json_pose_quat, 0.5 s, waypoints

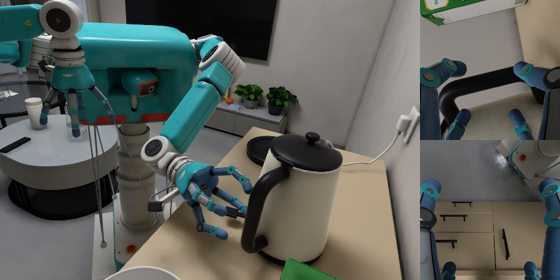R 387 -142 945, 0 0 -100, 0 100 0, 126, tips 0 -73 123, 72 0 123, 0 72 123, -72 0 123. L 726 114 907, 91 41 0, 22 -49 -84, 71, tips 0 42 123, 42 0 123, 0 -42 123, -42 0 123. Camera 1035 -55 1219, -83 31 -46, 31 95 7
{"right": {"position": [0.387, -0.142, 0.945], "rotation": [0.001, 0.000, -1.000, 0.000], "gripper": 0.126, "thumb": [0.000, -0.073, 0.123], "index": [0.072, 0.000, 0.123], "middle": [0.000, 0.072, 0.123], "ring": [-0.072, 0.000, 0.123]}, "left": {"position": [0.726, 0.114, 0.907], "rotation": [0.461, -0.677, 0.202, -0.536], "gripper": 0.071, "thumb": [0.000, 0.042, 0.123], "index": [0.042, 0.000, 0.123], "middle": [0.000, -0.042, 0.123], "ring": [-0.042, 0.000, 0.123]}}

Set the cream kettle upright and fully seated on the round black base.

{"left": {"position": [0.753, 0.125, 0.906], "rotation": [0.457, -0.679, 0.203, -0.538], "gripper": 0.047, "thumb": [0.000, 0.030, 0.123], "index": [0.030, 0.000, 0.123], "middle": [0.000, -0.030, 0.123], "ring": [-0.030, 0.000, 0.123]}}
